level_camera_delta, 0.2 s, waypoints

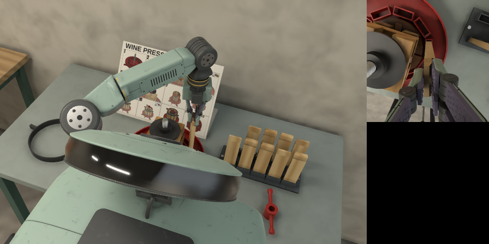R 79 799 796, -1 100 -1, 100 1 -1, 8. Base. Camera 1068, 4 72 69, 100 -6 0

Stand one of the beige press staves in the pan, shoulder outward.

R499505500501501499492 B500500500
